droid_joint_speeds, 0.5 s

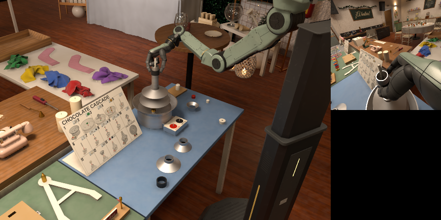R joints -11 38 66 55 -97 -19, 613 316 339, -58 38 -72, 56 83 -2, 28, tips 19 23 149, 20 84 150, 8 54 76, -13 52 67. Torso joints 828. Base. Camera -770 996 1113, 73 -40 -56, -46 -89 3

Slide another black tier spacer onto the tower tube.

[0.00, -0.02, -0.34, -0.02, 0.21, -0.30, 0.89, 0.000, 0.000, 0.000, 0.000, 0.000, 0.000, 0.000, 0.000, 0.000, 0.000, 0.000, 0.000, 0.000, 0.000, 0.000, 0.000]
